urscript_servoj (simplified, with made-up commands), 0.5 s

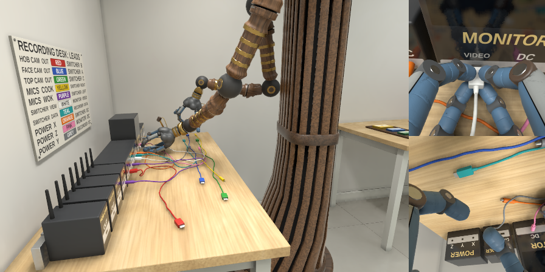R joints -23 -19 32 118 13 -76 -47, 515 -356 127, 42 0 -91, 69 65 32, 32, tips 0 -26 162, 146 0 157, 0 26 162, -146 0 158. L joints -32 24 -31 41 -66 -58 -112, 716 -120 45, 91 16 -39, 40 -61 69, 16, tips 0 17 178, 17 2 177, 1 -19 179, -18 -2 179. Torso joints 600. Base. Camera 302 1178 436, 6 -97 -25, -100 -5 -3
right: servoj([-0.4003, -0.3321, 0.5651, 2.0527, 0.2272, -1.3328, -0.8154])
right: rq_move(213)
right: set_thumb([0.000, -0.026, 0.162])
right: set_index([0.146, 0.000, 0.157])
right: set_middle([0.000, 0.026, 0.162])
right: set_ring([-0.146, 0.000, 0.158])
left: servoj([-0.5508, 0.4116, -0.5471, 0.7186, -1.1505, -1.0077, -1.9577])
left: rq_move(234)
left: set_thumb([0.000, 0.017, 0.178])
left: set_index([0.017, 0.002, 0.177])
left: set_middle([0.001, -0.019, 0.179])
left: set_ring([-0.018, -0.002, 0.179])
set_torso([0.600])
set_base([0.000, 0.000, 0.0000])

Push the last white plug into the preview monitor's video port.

right: servoj([-0.4011, -0.3273, 0.5672, 2.0490, 0.2260, -1.3353, -0.8174])
left: servoj([-0.5510, 0.4437, -0.5457, 0.6602, -1.1442, -0.9762, -1.9378])
left: rq_move(253)
left: set_thumb([0.000, 0.002, 0.169])
left: set_index([-0.004, 0.000, 0.165])
left: set_middle([0.000, 0.007, 0.163])
left: set_ring([0.007, 0.000, 0.163])
set_base([0.000, 0.000, -0.0001])
